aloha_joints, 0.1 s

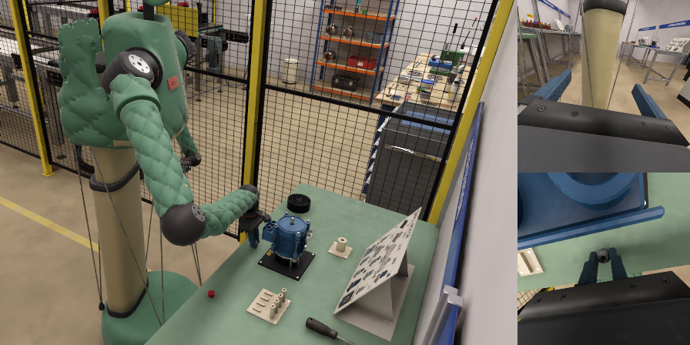R joints 50 47 -98 119 -147 75 -76, 518 -167 26, 21 -7 -98, -33 -94 0, 22. L joints -53 50 -14 99 122 -89 29, -27 354 -4, -38 -92 4, -92 37 -11, 110. Torso joints 910. Base. Camera 656 -1449 1036, -10 88 -47, 99 15 7
[-0.919, 0.872, -0.244, 1.719, 2.129, -1.546, 0.506, 1.00, 0.875, 0.819, -1.717, 2.072, -2.563, 1.316, -1.329, 0.20, 0.910, 0.000, 0.000, 0.000]

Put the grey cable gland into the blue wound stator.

[-0.919, 0.872, -0.244, 1.719, 2.129, -1.546, 0.506, 1.00, 0.884, 0.824, -1.712, 2.090, -2.553, 1.330, -1.329, 0.01, 0.911, 0.000, 0.000, 0.000]
